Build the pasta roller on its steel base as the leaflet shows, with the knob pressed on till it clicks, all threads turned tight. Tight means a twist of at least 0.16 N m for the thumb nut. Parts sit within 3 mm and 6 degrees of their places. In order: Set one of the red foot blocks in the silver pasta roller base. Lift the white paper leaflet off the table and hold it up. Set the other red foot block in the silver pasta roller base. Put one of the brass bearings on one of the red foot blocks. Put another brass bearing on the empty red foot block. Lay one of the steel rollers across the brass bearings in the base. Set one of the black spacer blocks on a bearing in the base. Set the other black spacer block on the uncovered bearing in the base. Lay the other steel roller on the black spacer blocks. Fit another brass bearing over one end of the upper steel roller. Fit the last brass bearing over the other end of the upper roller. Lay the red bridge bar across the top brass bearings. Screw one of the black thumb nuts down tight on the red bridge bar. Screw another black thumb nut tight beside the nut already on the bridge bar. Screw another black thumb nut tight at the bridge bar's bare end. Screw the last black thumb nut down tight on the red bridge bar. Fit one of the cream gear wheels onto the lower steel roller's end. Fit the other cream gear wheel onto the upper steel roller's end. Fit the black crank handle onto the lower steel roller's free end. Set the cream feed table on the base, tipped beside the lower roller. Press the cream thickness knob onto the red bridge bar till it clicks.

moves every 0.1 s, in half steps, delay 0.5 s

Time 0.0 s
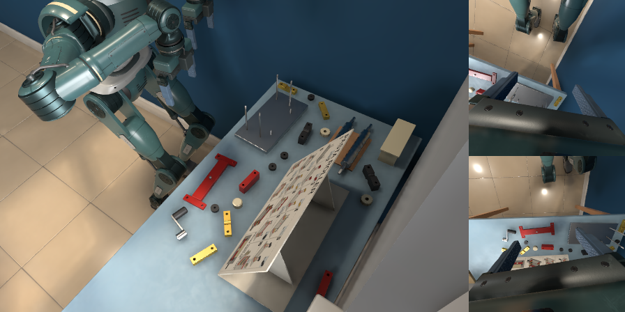C553 R460661431501600499541500591110e402618384 L468668500500600499542501591110e463562556

hold
R500506500 L500506500
R500520500e500518500 L500520500e500518500
R500536500e500536500 L500536500e498536501
R500544500e500546500 L500546500e500544500
R500546500e500546500 L500546500e502544496
R500544500e500542500 L500544500e502542499
R500534500e500538500 L500534500e498540507
R500516500e501522502 L500516500e496524508
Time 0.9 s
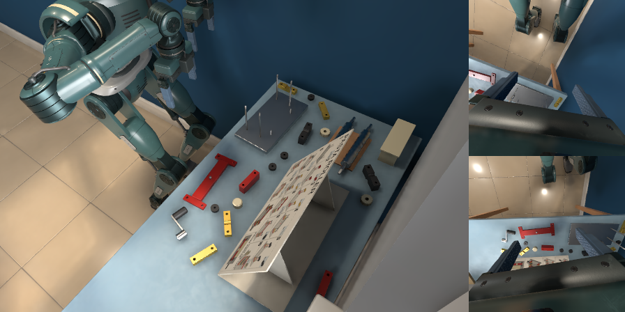C553 R460666431501600499541500591110e402622384 L468673500500600499542501591110e463566555

Le498508504
hold
hold
hold
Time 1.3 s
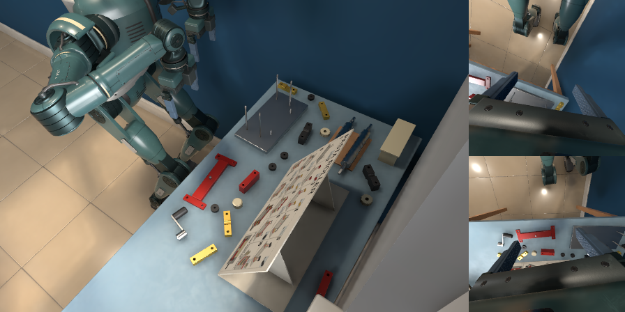C553 R460675431501600500542500591110e402632384 L468682500500600499542501591110e463576555

hold
B502497499
B505493498
B508489497
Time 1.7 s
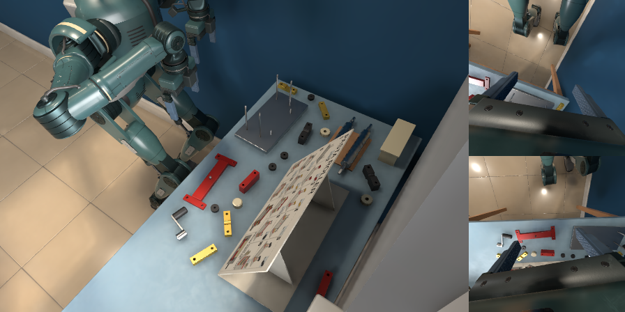C553 R460675431501600499541500591110e402632384 L468683500500600499542501591110e463577556

B510486495
B513483494
B515479493
B517476492
B520473491
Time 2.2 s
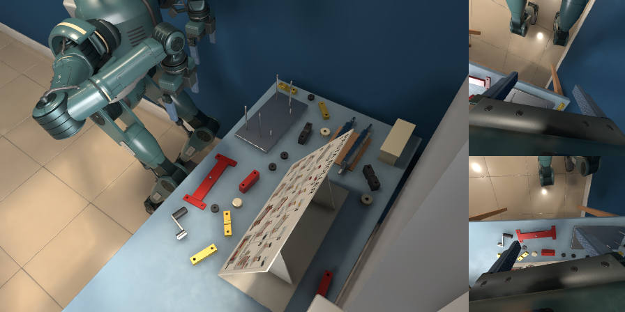C553 R460675428501600499542500591110e402632381 L468683498500600499542501591110e464577552

B522471490
B523468490
B524466489
B525465488
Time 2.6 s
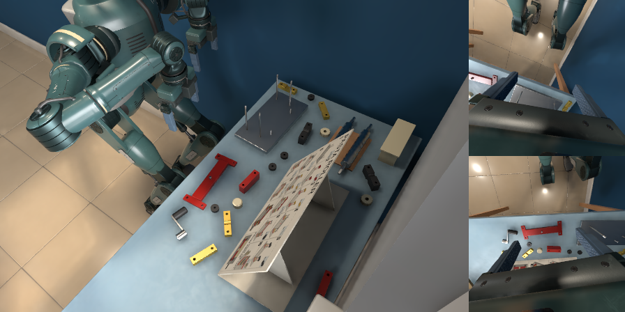C553 R460675415501600499544500590110e401632370 L470683484500600499544501590110e467577540

B526464488
B527462488
B528462488
B528462487
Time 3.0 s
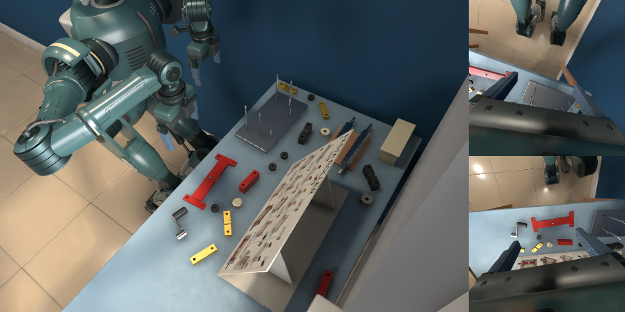C553 R460675396501600499547500588110e400632353 L473683465500600499547501588110e471577521

B527462487
B527462488
B526464488
B525465488
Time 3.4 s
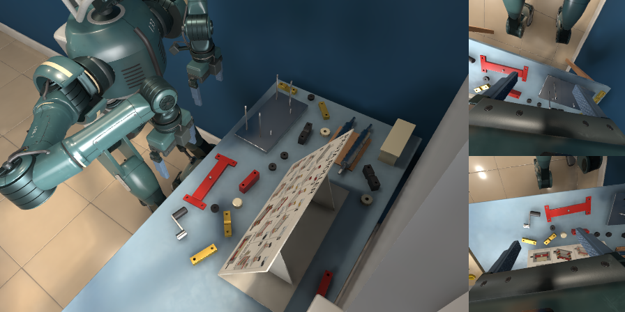C553 R460675377501600499550500587110e398632333 L474683445500600499550501587110e475577498

B524467489
R500500500 B523469490
B521471491
B519474491
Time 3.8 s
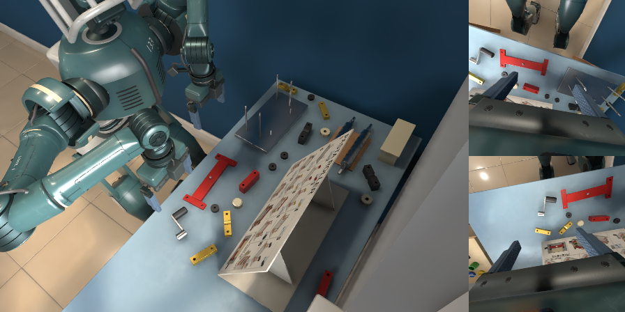C553 R458675354501600499553500585110e394632313 L475683422500600499553501585110e478577475

B516477492
B514480493
B512483495
B510487496
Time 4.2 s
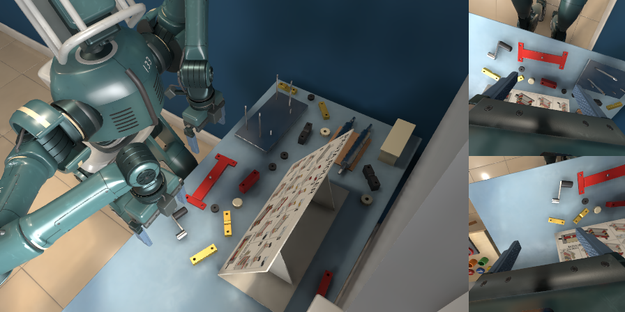C553 R456675335501600500556500583110e391632296 L476683402500600499556501583110e480577455

B507491497
B504495498
hold
hold
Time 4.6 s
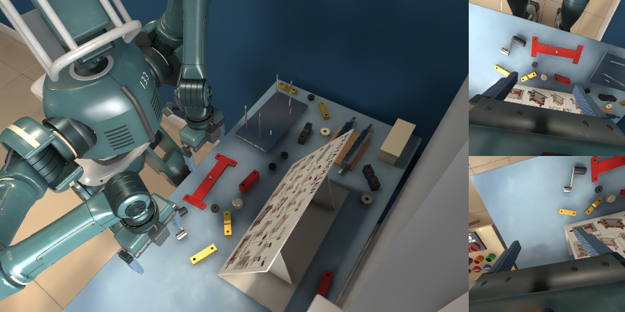C553 R454675321501600500558500582110e389632285 L475683387500600499558501582110e480577443

L500496503
L496476510e515502532
L493452517e530506559
L495428514e541514568
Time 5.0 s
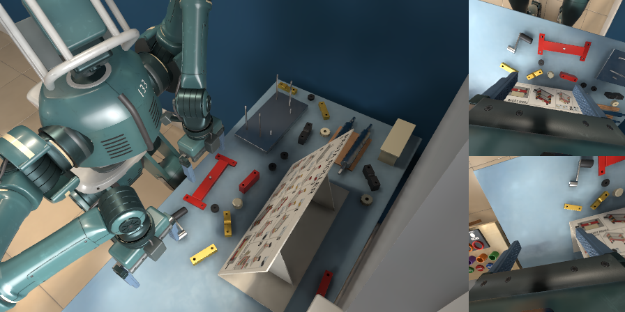C553 R454675317500600500558500581110e388632282 L475683383500600499558501581110e481577439

L499410504e546520562
L500404500e548526548
L501408499e545528534
L501426499500500500500e535524518
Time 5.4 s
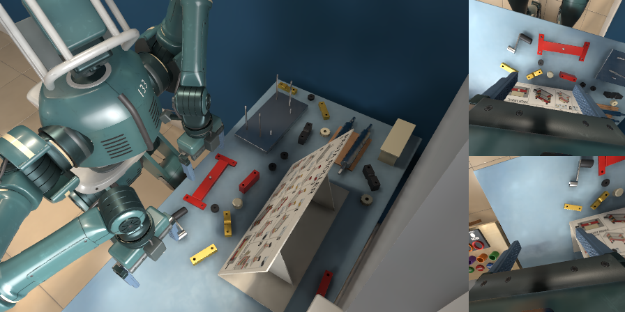C553 R454675317500600499558500581110e388632282 L474677385500600499558501581110e484577446

L499446499e523516507
L499472499e513508501
hold
hold
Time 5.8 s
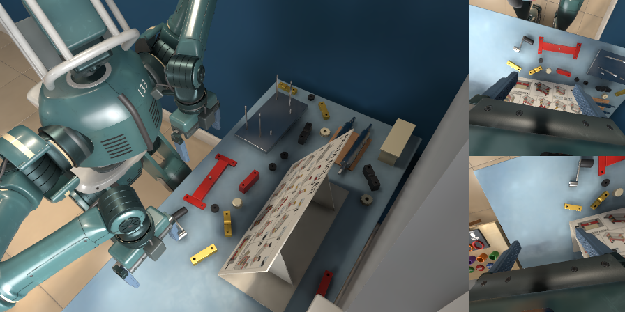C553 R454675317501600499558500581110e388632282 L474657386500600499558501581110e494582457

hold
hold
hold
L501500499
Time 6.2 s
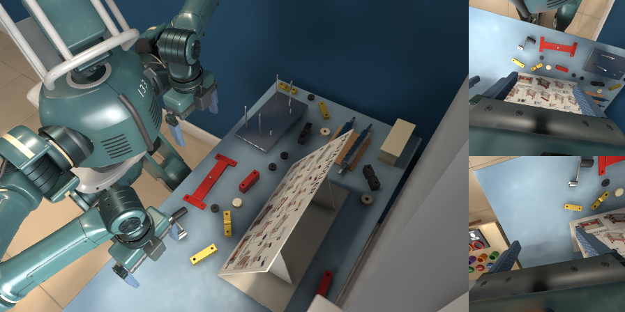C553 R454675317501600499558500581110e388632282 L474649386500600498558501581110e497585458

hold
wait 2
L500502500
L503504500501500501500
L510508498504502504500e518512492
